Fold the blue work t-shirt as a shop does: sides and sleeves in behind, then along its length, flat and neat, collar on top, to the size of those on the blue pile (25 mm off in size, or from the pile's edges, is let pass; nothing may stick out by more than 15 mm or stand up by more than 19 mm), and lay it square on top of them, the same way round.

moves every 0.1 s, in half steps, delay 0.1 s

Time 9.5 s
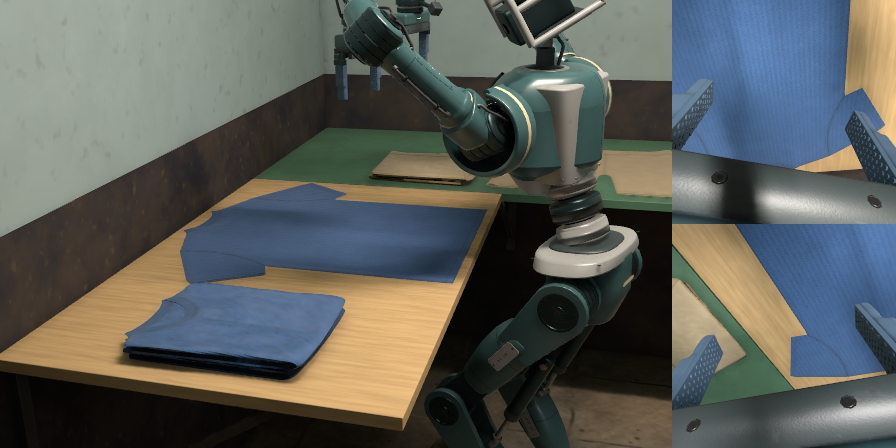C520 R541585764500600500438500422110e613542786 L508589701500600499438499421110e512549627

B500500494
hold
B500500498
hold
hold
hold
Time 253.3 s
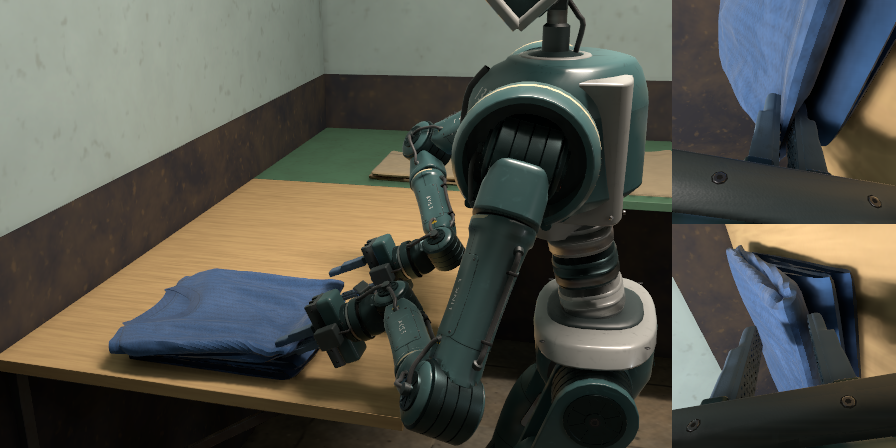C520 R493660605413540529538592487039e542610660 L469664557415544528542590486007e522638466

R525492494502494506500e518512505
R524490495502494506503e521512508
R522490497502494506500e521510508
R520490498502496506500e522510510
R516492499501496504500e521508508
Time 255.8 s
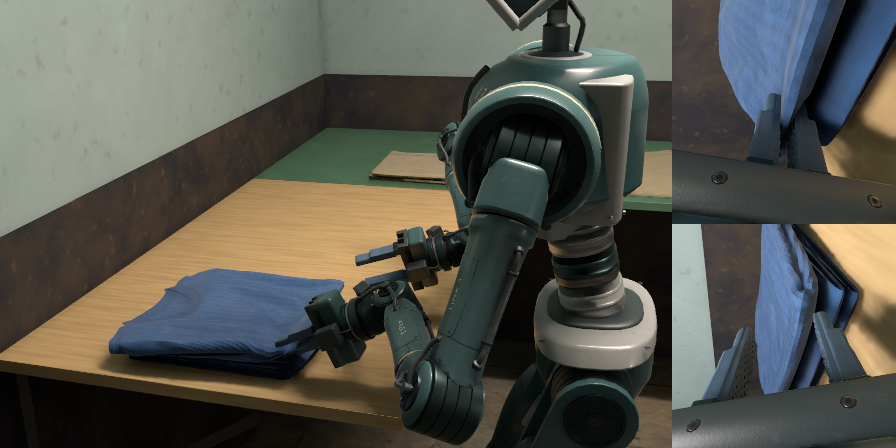C520 R504654606404527511529589534048e559610670 L469664557415544528542590486007e522638466

R506496506531478499505e534482521
R506496505531478499500e536482520
R506496506532478501500e539482519
R506496506532478501500e533478517
R504498507532478501500e528476516
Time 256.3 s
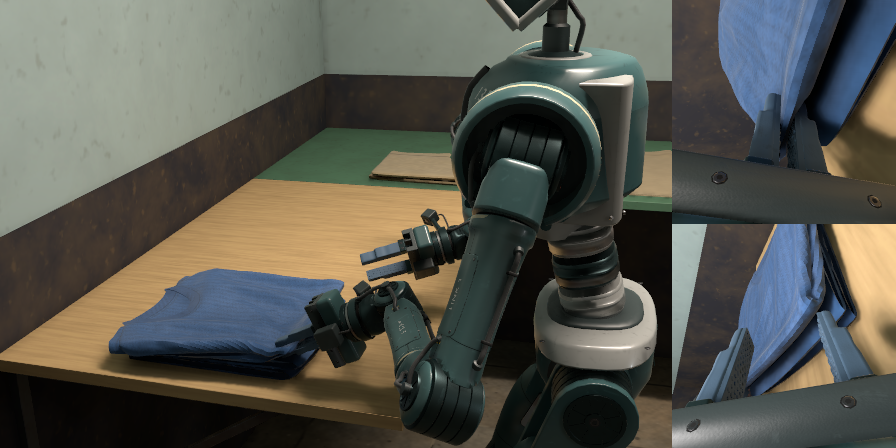C520 R505653608403526498518573566054e570604677 L469664557415544528542590486007e522638466

R504498507532478501500e530476516
R504498507532478501503e538478513
R502496508531480505500e533480513
R503498510531480511504e523480512
R503498510529478514500e521482508
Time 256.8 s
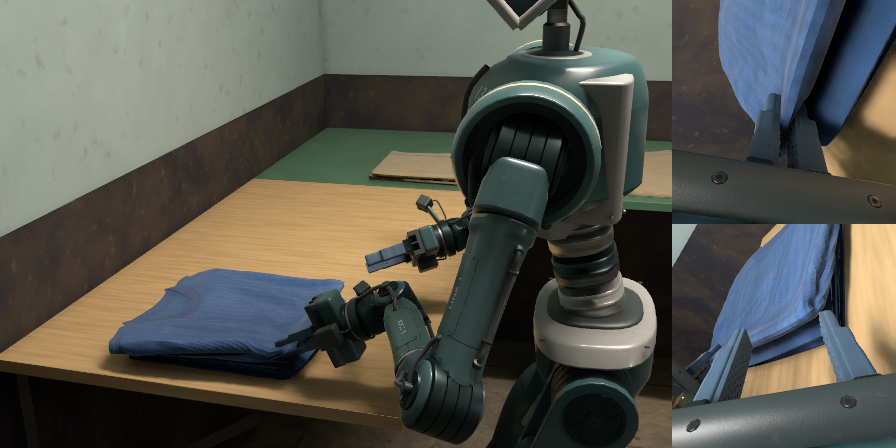C520 R506652610404526486501550587058e577598680 L469664557415544528541590486007e522638466

R503496510528478514500e531484507
R501496510528478514500
R502498512529478514500
R499498511529478514500
R501500510529478514503
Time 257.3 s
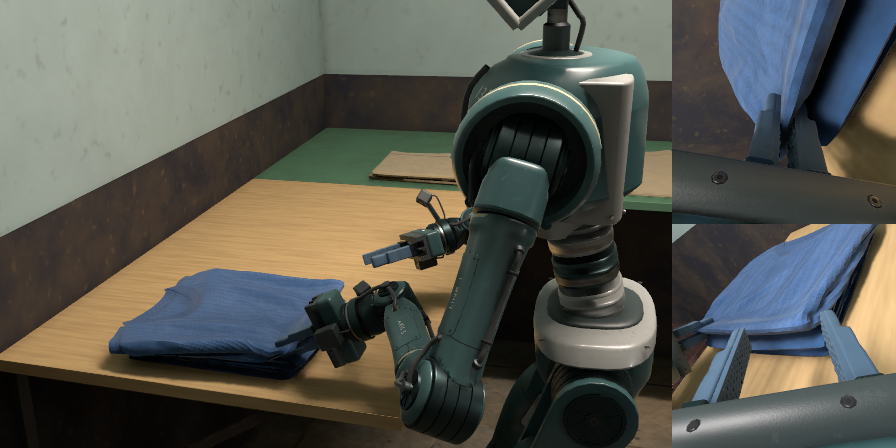C520 R507651612406518472477523594058e584593682 L469664557415544528542590486007e522638466

R502498512529478514500
R502498512528480514500
R499498511528480514500
R499500511529478512500
R499500511529478512500
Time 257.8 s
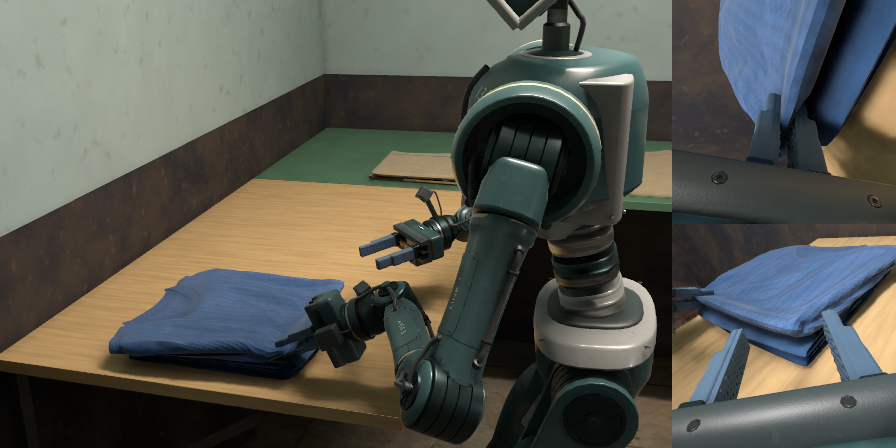C520 R507651615411516458457494590061e588588683 L469664557415544528542590486007e522638466

R499502511529478514503
R499500509528478514500
R499500509528480514503
R499500509525480519500
R497500509522480524500
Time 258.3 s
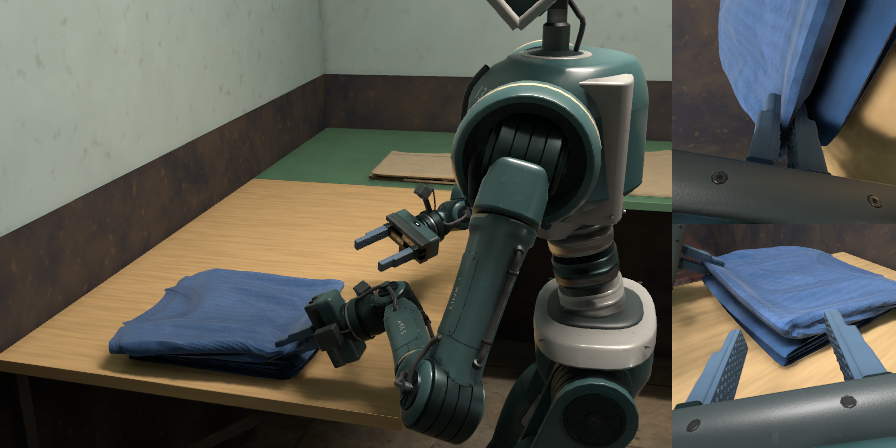C520 R507651618418517446444468576065e589586684 L469664557415544528542590486007e522638466

R496500508520480525500
R494500508520482525500
R495500510521482527503
R493502511521480527500
R493504511523480526500
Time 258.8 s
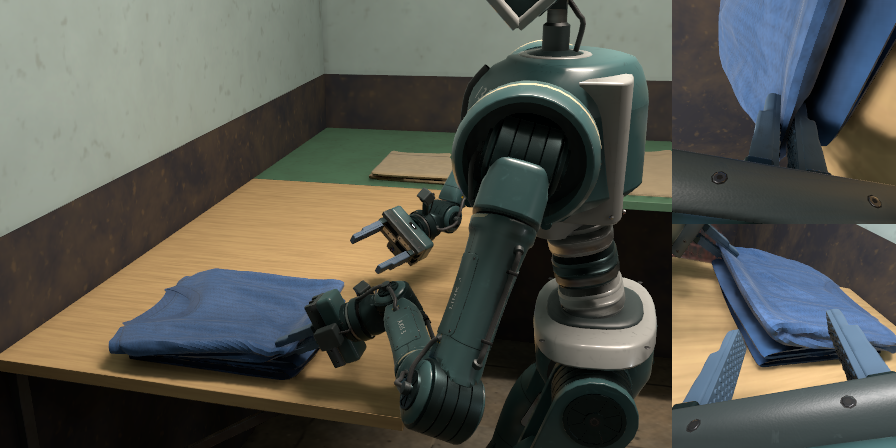C520 R506651621425511435443440556068e586586684 L469664557415544528542590486007e522638466

R492504509522482524500
R492502509520482525500
R490504509521480527500
R490506509521480527500
R490506507520482525503
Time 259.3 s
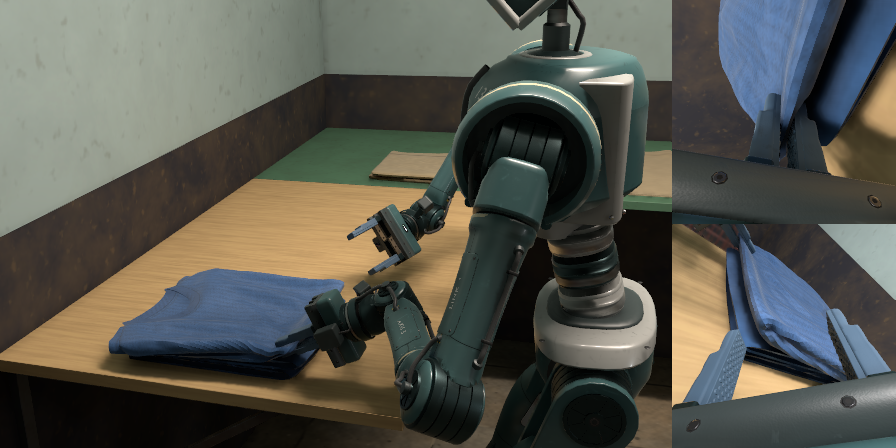C520 R503652624437508422454416529068e579587683 L469664557415544528542590486007e522638466

R489504505520482525500
R487504504521480527500
R487506504517480528500
R486506502513480529500
R485506500511480528500
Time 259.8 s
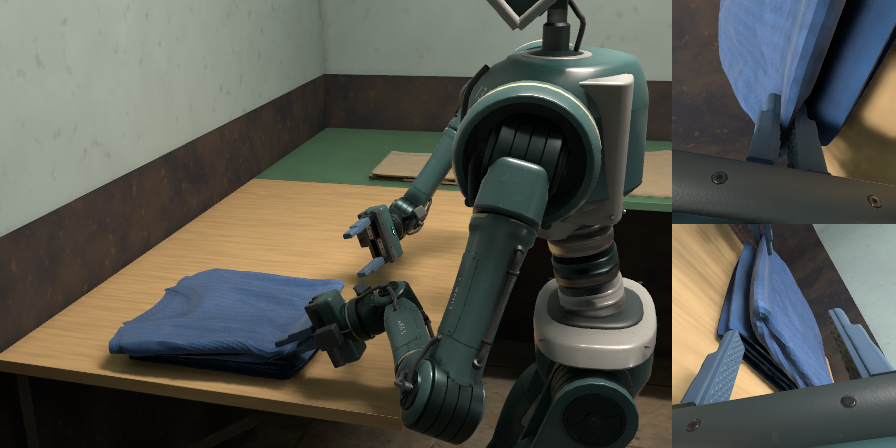C520 R500654625450508414474404507071e572589682 L469664557415544528542590486007e522638466

R484506501510482526500
R485504500509484522500e465510490
R488504502508486518500e468504491
R490502501507490515500
R494502500503494510500
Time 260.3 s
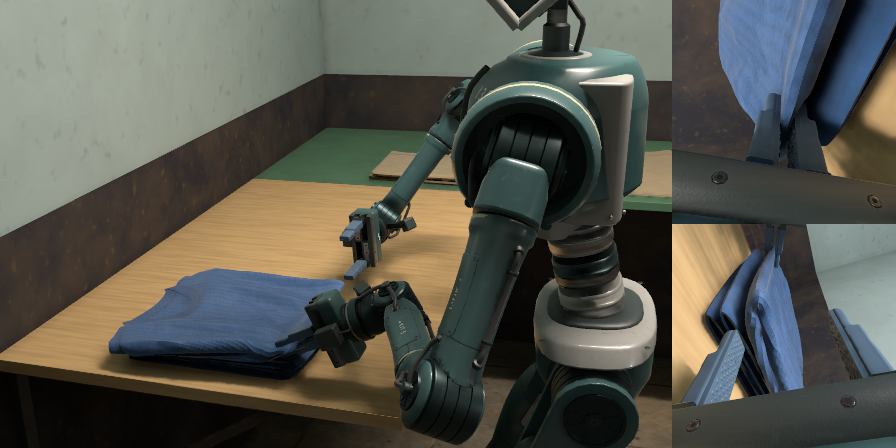C520 R496655625463506407495400496071e563592679 L469664557415544528542590486007e522638466

R496500499502496506500
hold
hold
hold
R498500501
R496500501499500498500
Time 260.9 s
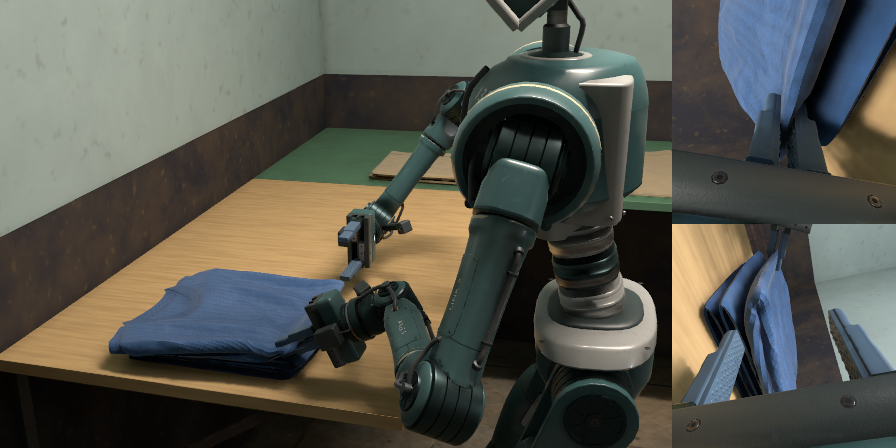C520 R496655625465506406499400495071e562592679 L469664557415544528542590486007e522638466

R492500500499500496500
R489500499499500496500
R489500497499500496500
R487498498498498494500
R485498498498498494500
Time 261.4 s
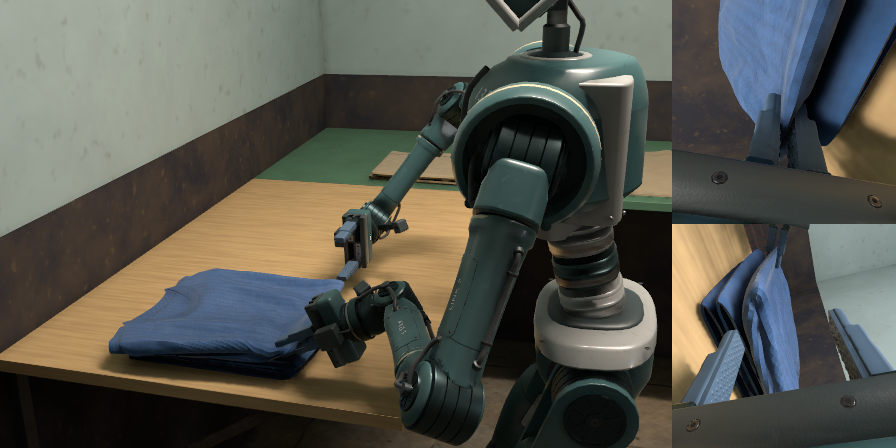C520 R493655625466506406495400496071e560593678 L469664557415544528542590486007e522638466

R484500497498498494500
R486500494498500494500
R487500493498500494500
R489500493498498494500
R489500491498498494500
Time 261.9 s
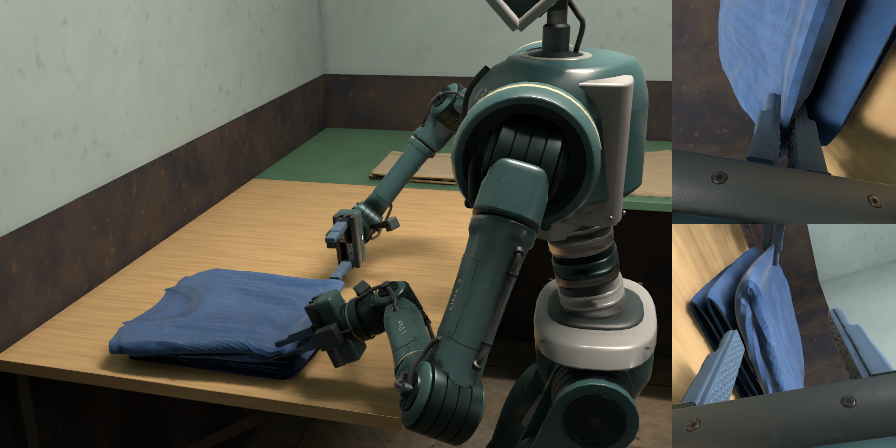C520 R489655623467506406490401497071e556593676 L469664557415544528542590486007e522638466

R489500491496500495500
R489500491496500495500
R491500490499498496500
R492500488499498496500
R491500486
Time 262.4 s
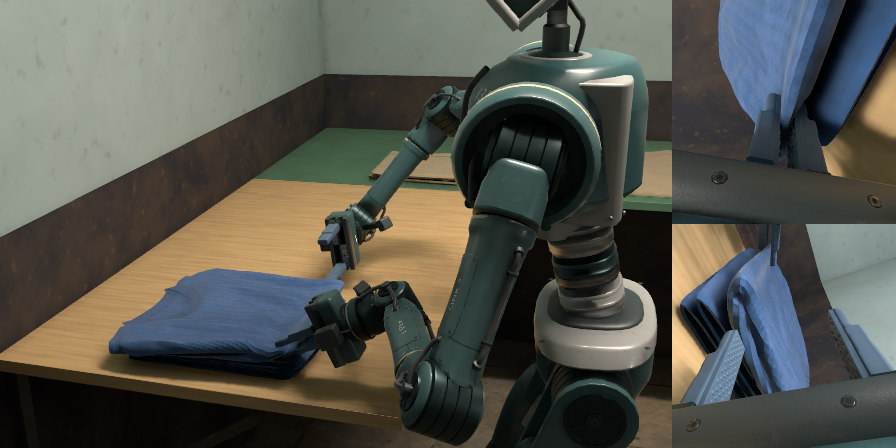C520 R487654621469505405486401499071e553594675 L469664557415544528542590486007e522638466

R491500486
R491500484
R493502483
R495502485
R495500485
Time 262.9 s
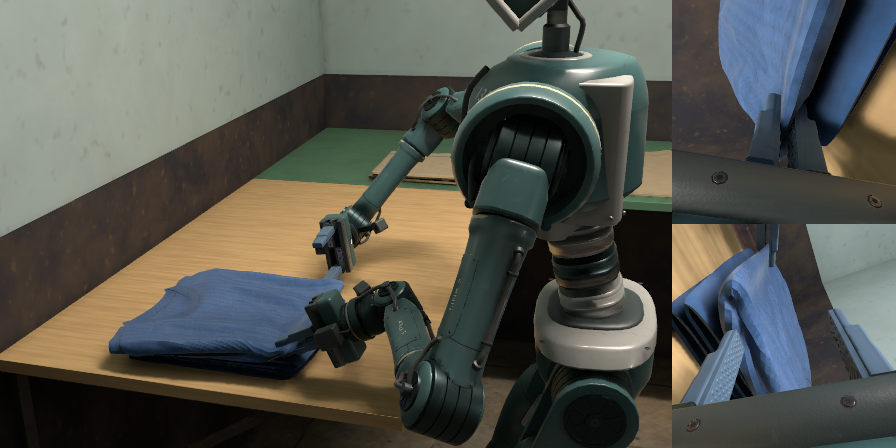C520 R484655616469505405485401500071e552595674 L469664557415544528542590486007e522638466

R493500483
R493500483
R495502483
R495502483
R495500485
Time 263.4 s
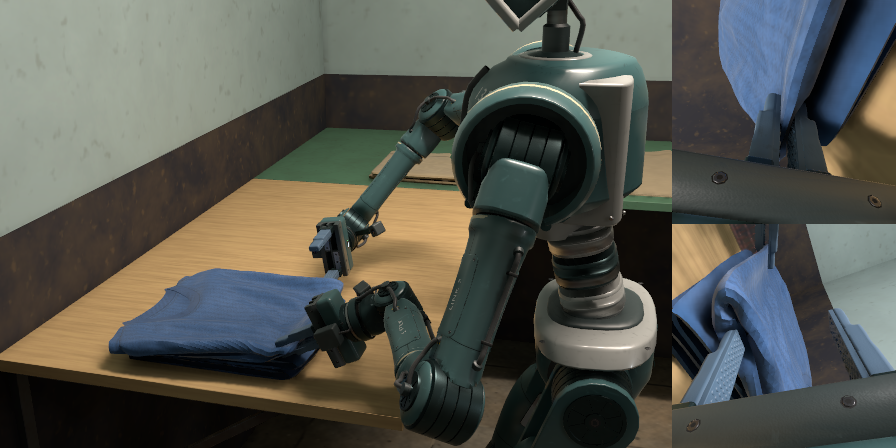C520 R483655612469505405485401500071e550595673 L469664557415544528542590486007e522638466

R495500485
R496500487
R496500489
R498500492
R498500494
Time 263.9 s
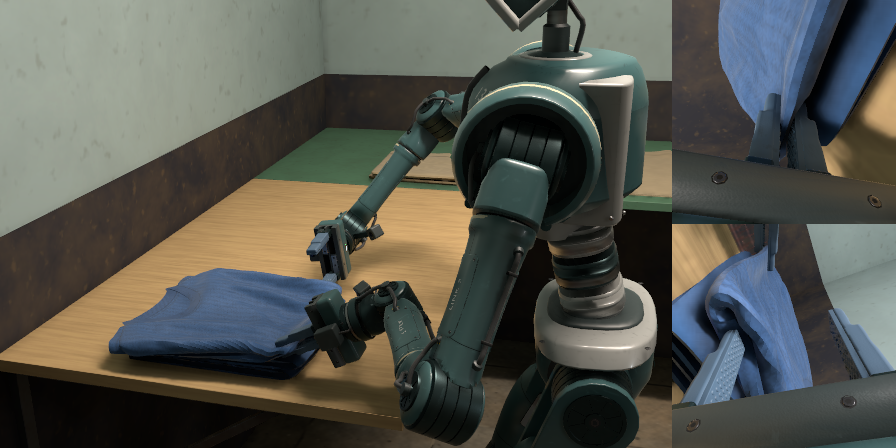C520 R482655609469505405485401500071e549596672 L469664557415544528542590486007e522638466

hold
R499500498
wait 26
R500498500
R501496502
R501494502
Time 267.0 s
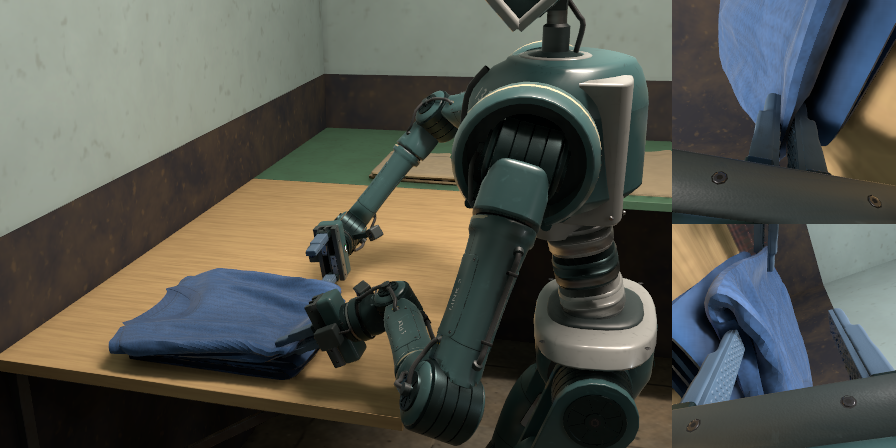C520 R482655608469505405485401500071e549595672 L469664557415544528542590486007e522638466

R502494499
R502494499
R502494499
R502494499
R502494499
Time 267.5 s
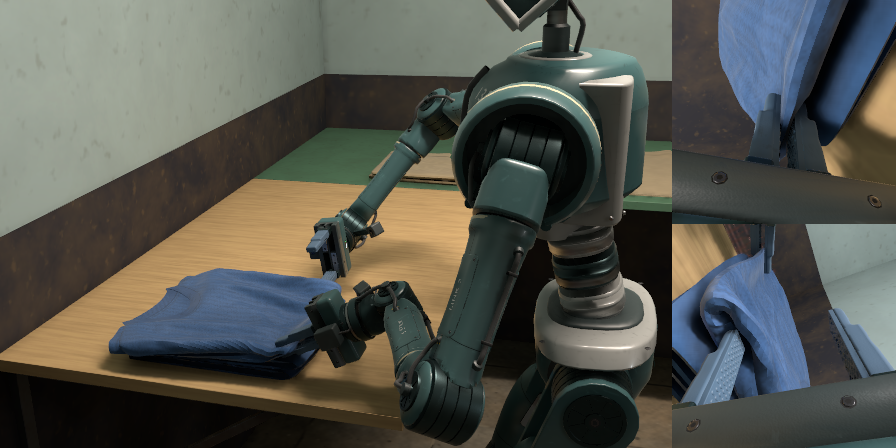C520 R482653608469505405485401500071e550594673 L469664557415544528542590486007e522638466

hold
hold
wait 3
R501500497501500502500
R501500496
R502502493
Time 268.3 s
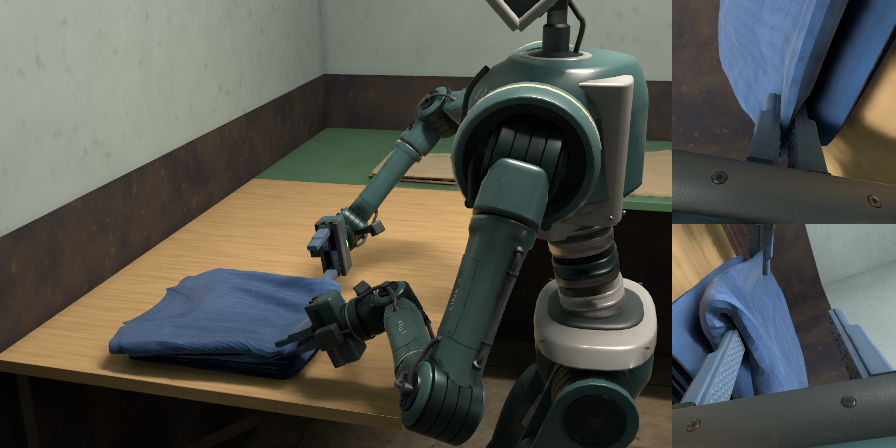C520 R482652608469505405486401499071e550594673 L469664557415544528542590486007e522638466

R501502491
R501500491
R499500490
R499500490
R499498490
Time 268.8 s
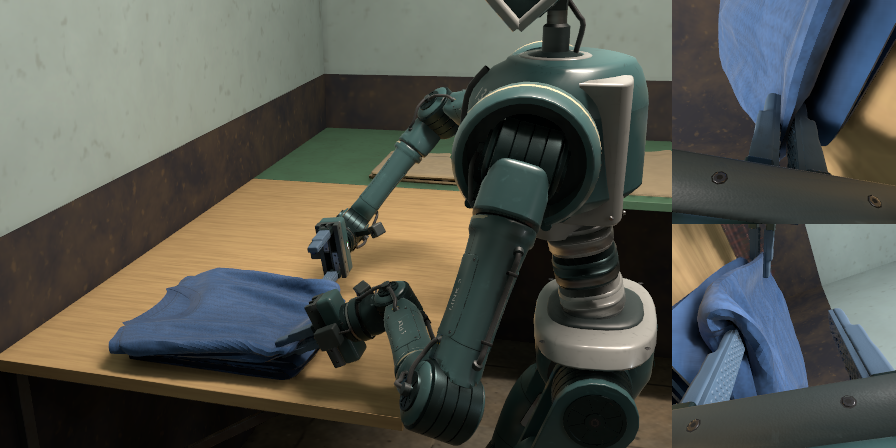C520 R483653605469505405486401499071e550594673 L469664557415544528542590486007e522638466

R498494494
R499492496
R499490498
R499490498
R500490500
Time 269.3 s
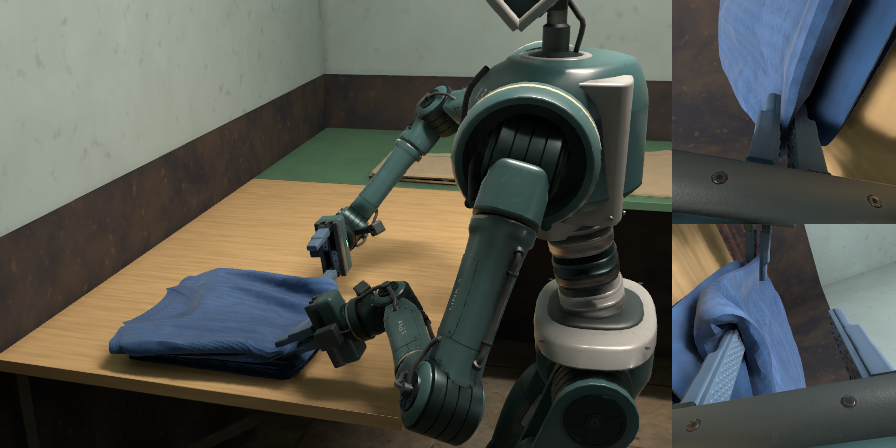C520 R482650604469505405486401499071e550593674 L469664557415544528542590486007e522638466

R500492500
R500492500
R500490500
R500492500
R500494500
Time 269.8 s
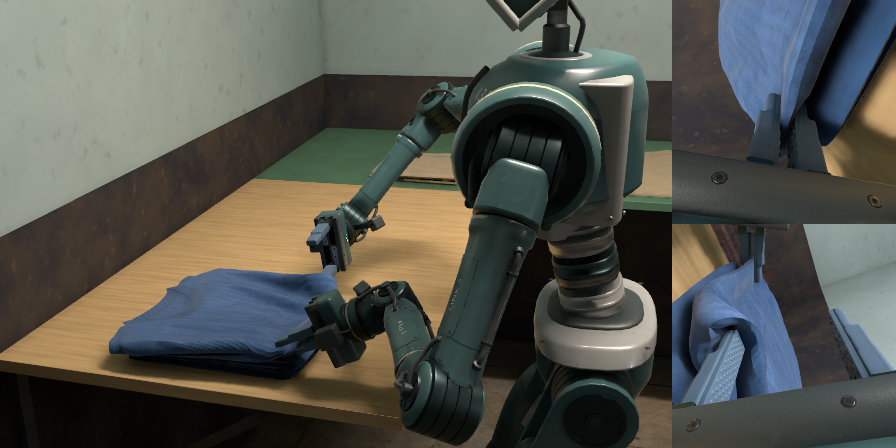C520 R482648604469505405485401499071e551592674 L469664557415544528542590486007e522638466

hold
hold
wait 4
R499506498500500500489
R499510496500498500479
R499512498
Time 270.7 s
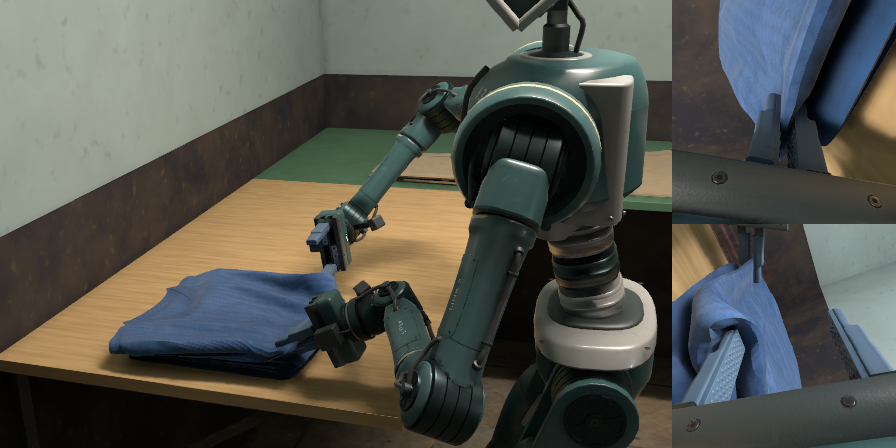C520 R482649604469505405486401499061e550592674 L469664557415544528542590486007e522638466

R501512497500500500479
R502512499
R502512499500500500487
R503512501
R502510499502500499489
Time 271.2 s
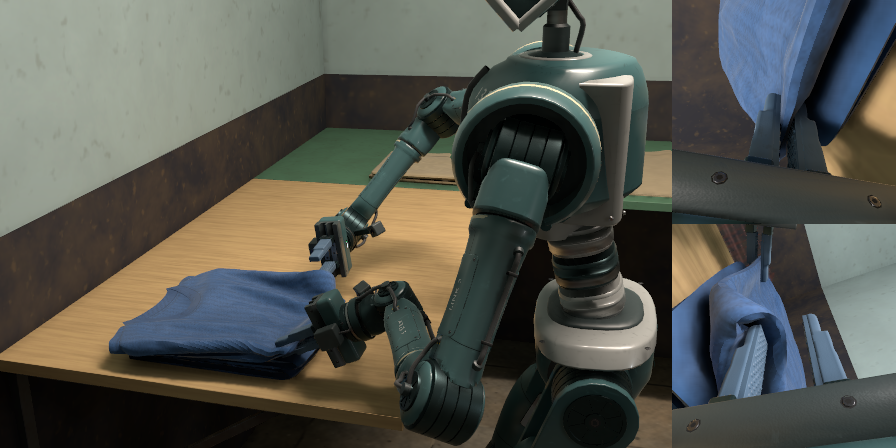C520 R483652604469505405486401499030e550594673 L469664557415544528542590486007e522638466

R502510499
R502512499500500500489
R503512501
R500510500500500500494
R500510500500500500495
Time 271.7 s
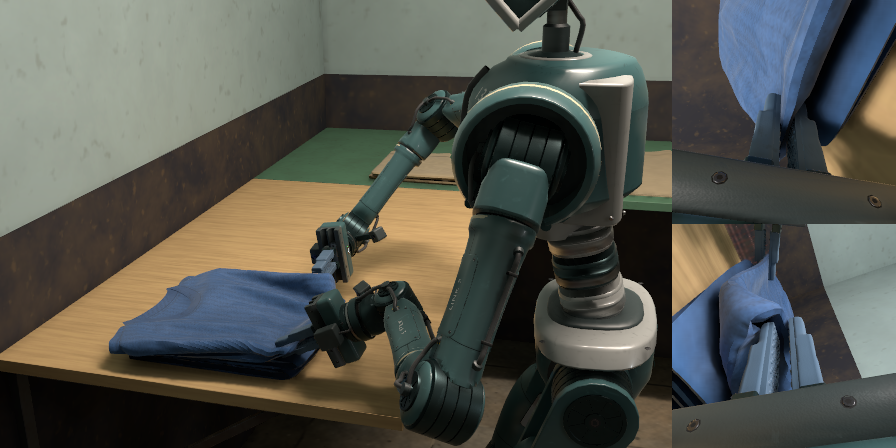C520 R483655604469506405485401499003e549596672 L469664557415544528542590486007e522638466

R502508499
hold
hold
R501502502
R502502506
R503504510
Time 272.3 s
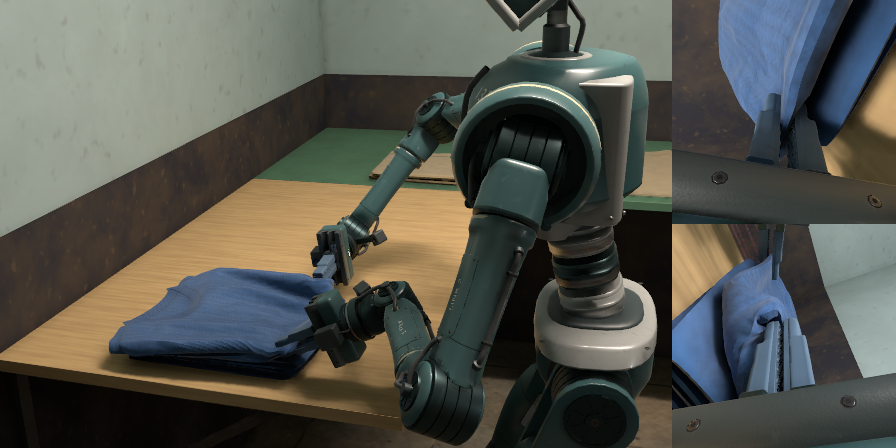C520 R483656604469505405486401499003e549597672 L469664557415544528542590486007e522638466

R504506513
R507506515
R507504515
R507504515502500499500
R504504513
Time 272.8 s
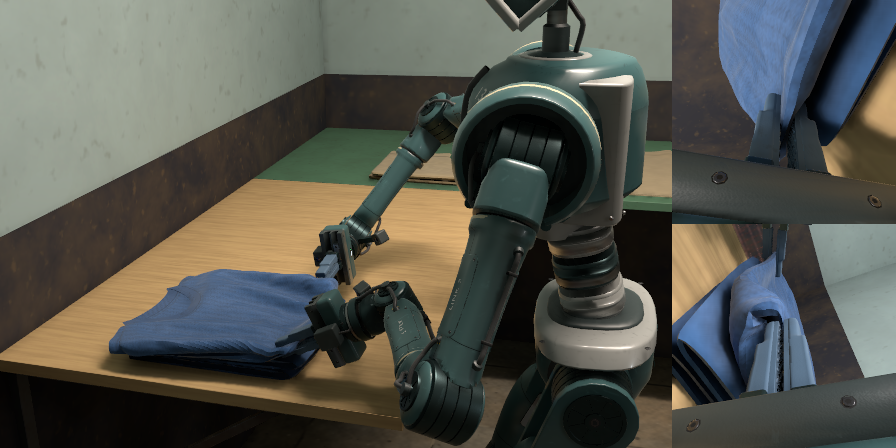C520 R485657607469506405486401499003e550597672 L469664557415544528542590486007e522638466

R504502513504500499500
R506502513506500498500
R506502513506498498500
R504502513506498498500
R504502511506500498500
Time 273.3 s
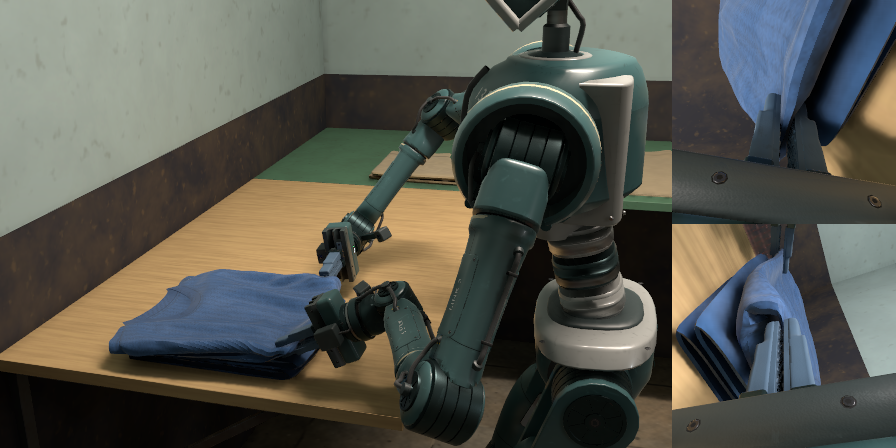C520 R486658611470510405484401495003e552595674 L469664557415544528542590486007e522638466

R505502509506500498500
R504502507
R502500506
R501500504
hold
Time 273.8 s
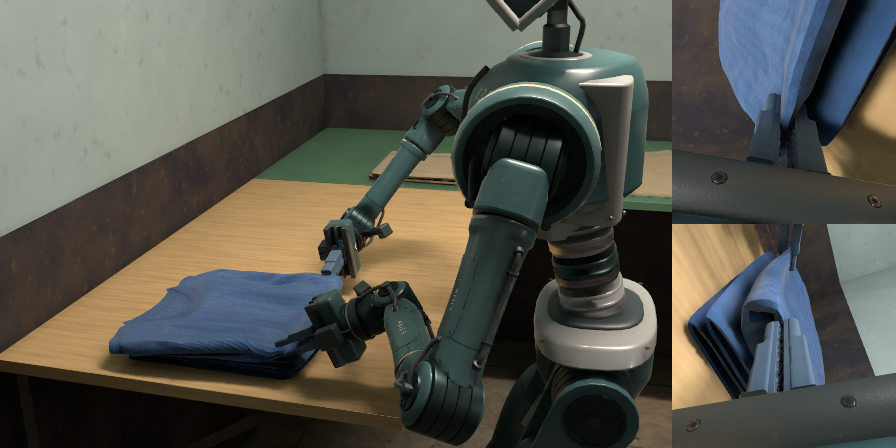C520 R487658613470514405483402491003e553593675 L469664557415544528542590486007e522638466

R500500500502500499500
hold
hold
R502498499
R502496499
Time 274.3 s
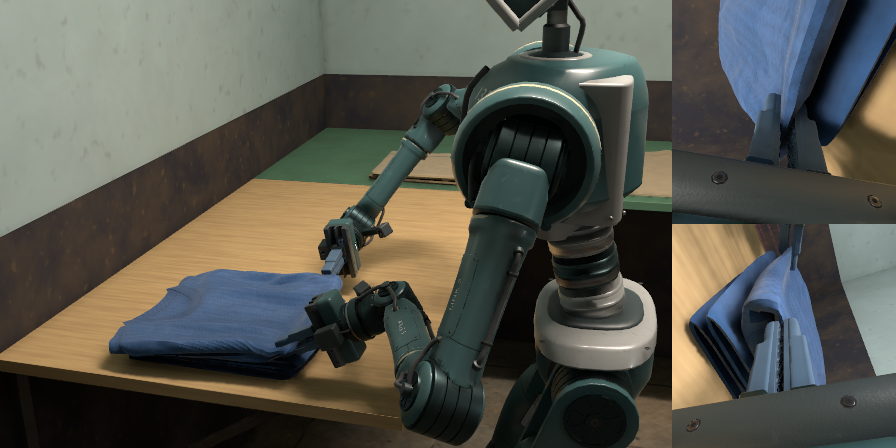C520 R487658613470514406483402490003e553593675 L469664557415544528542590486007e522638466

R504494499
R503492497499500503500
R503492497
R503492497501500502500
R504492499501500502500
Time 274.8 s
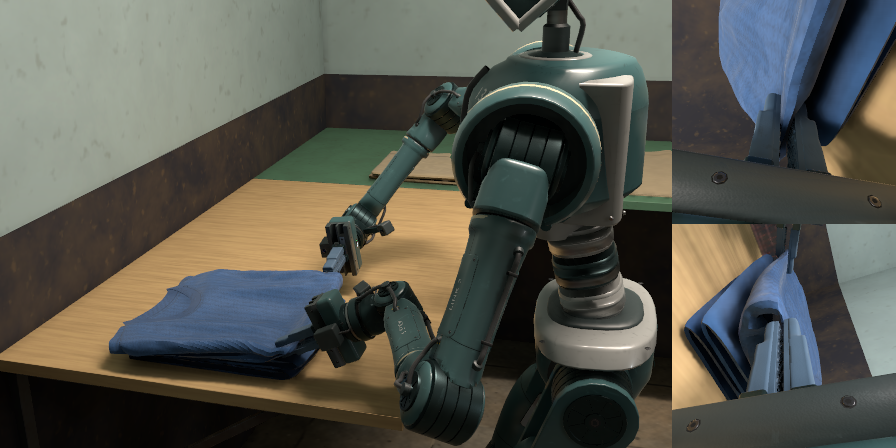C520 R488656613470514406484402491003e554592676 L469664557415544528542590486007e522638466

R504494499501500502511
R501492497
R497488499500498500519
R497488499
R497488499500500500512
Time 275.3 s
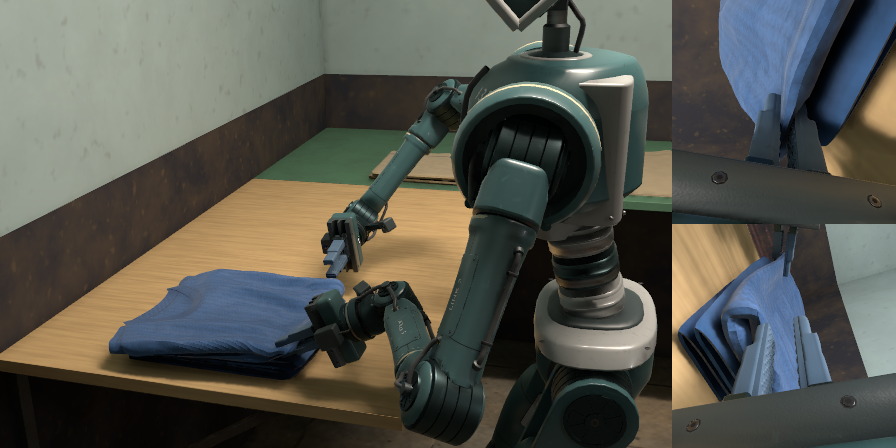C520 R488654613471514405485402490024e555590677 L469664557415544528542590486007e522638466

R499488498
R497488499500500500512
R498490501
R498488501500500500512
R499488498
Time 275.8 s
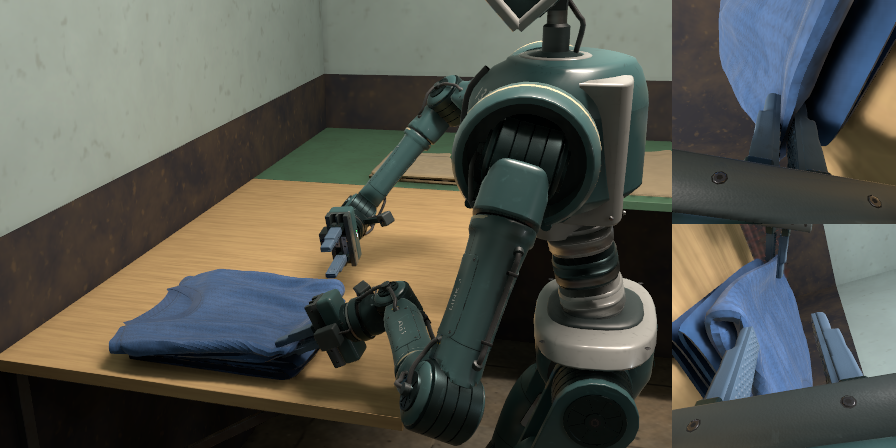C520 R488651612471514405485402490045e555589677 L469664557415544528542590486007e522638466

R499490498
R500496500501500502500
R501502502
R503508501501500504500
R503510503501500504500
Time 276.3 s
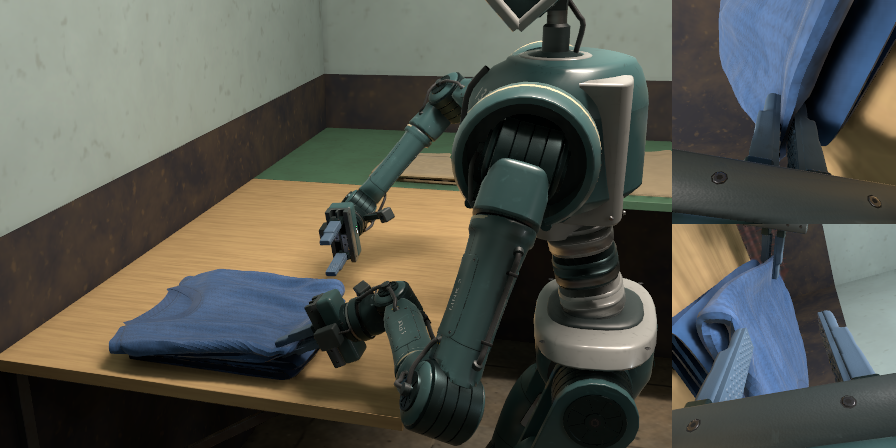C520 R488649612470514406486402490055e556588678 L469664557415544528542590486007e522638466

R503510503501500504500
R503510503
R503508503
R501506504
R501504502
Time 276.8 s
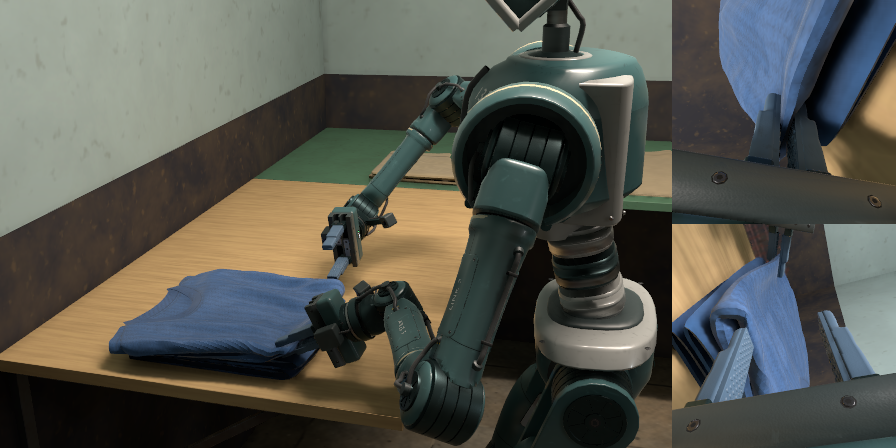C520 R489652613470514406488401489055e556589678 L469664557415544528542590486007e522638466

hold
hold
R501500502498500501503
R501500502498500501506
R499500503499500503500
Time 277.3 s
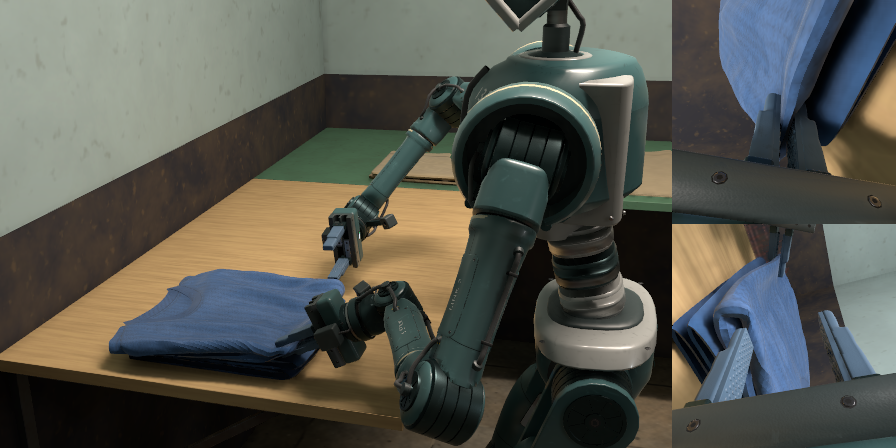C520 R489653614470513406489401490060e556590677 L469664557415544528542590486007e522638466

R499500503497500503504
R499502503494500502500
R498504501494502502500
R497508499
R497510497498500501500
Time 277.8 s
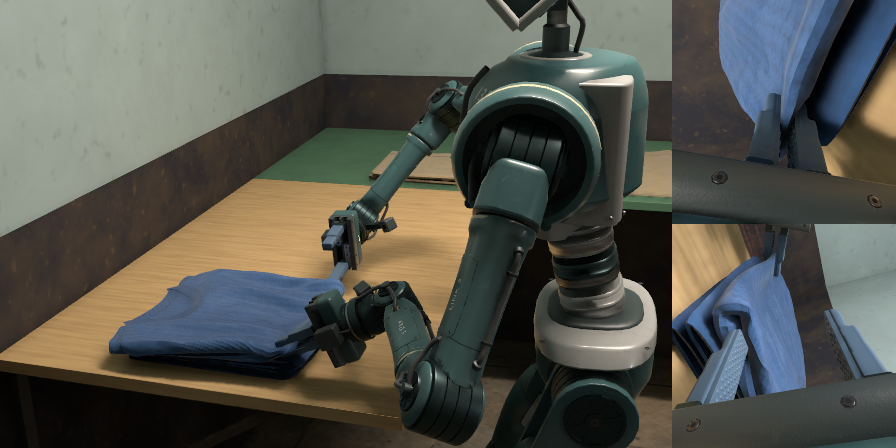C520 R489653614469509405491401494065e556592677 L469664557415544528542590486007e522638466

R496508493
R495508489
R494506487
R496502487e492498496
R495500485e488494495
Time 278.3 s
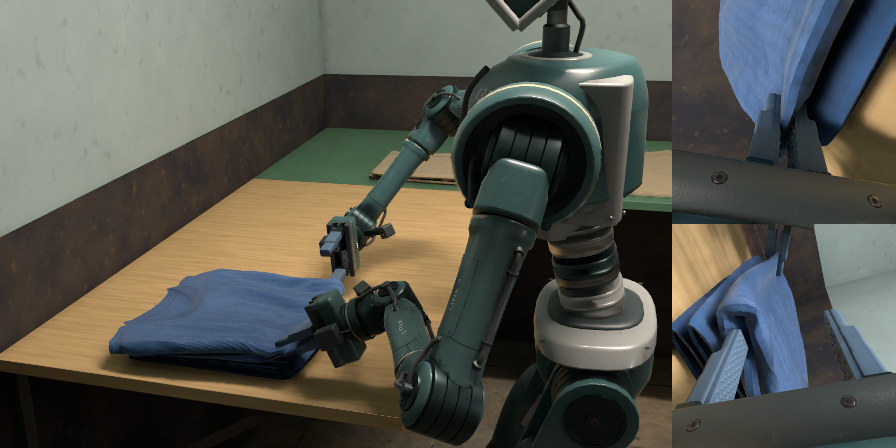C520 R487655611469509405491401494065e554594675 L469664557415544528542590486007e522638466

R495500485e492500496
R495502485e492502496
R494502487e497504497
R494502487e494504495
R496502487
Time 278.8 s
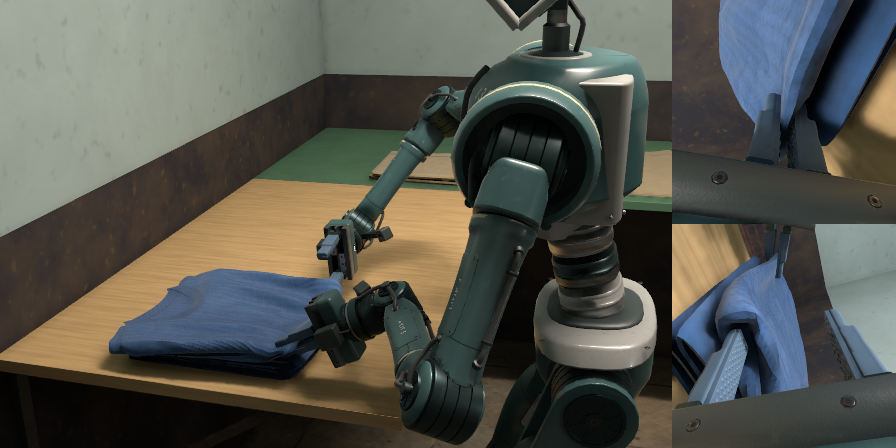C520 R486655607469509405491401494065e552594674 L469664557415544528542590486007e522638466

R496502489
R498502492
hold
R499500498
hold
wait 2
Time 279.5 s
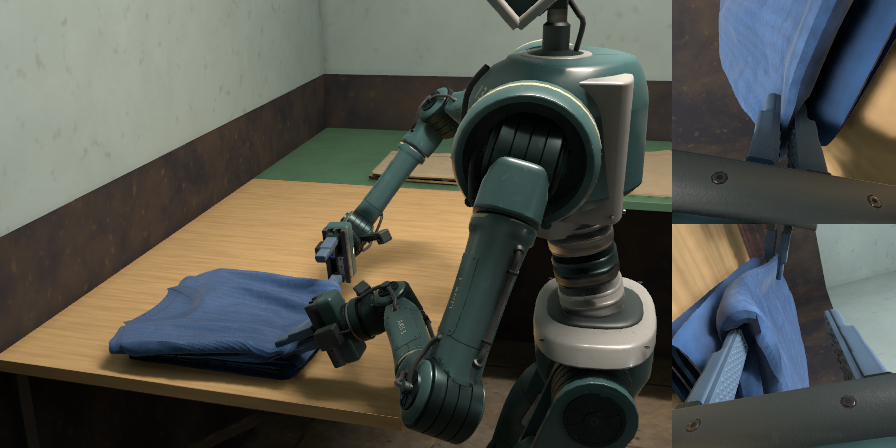C520 R485656605469509405491401494065e551594674 L469664557415544528542590486007e522638466

R499504498502500499492
R499508498506500498482
R501508497506500498500
R501508497506500498483
R502510499506500498500
R500508500506500498490
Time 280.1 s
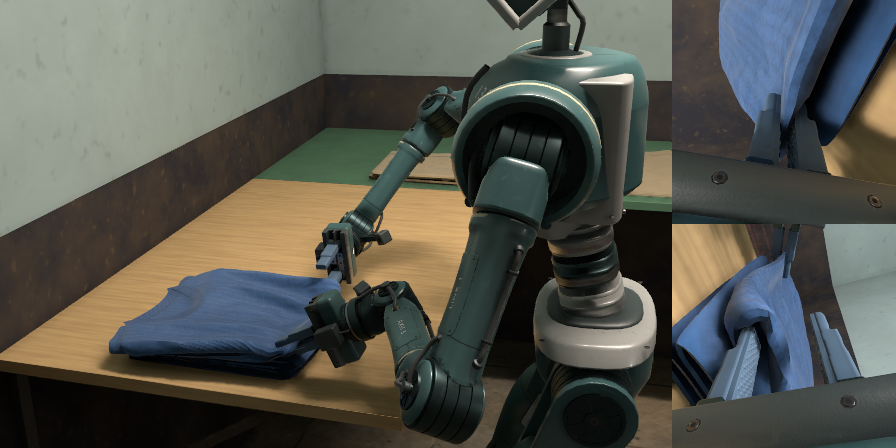C520 R485657605469513406490401490039e551594674 L469664557415544528542590486007e522638466

R500508500506500498500
R500508500506500498489
R501508502506498498500
R501508502506498498490
R501508502505500496500
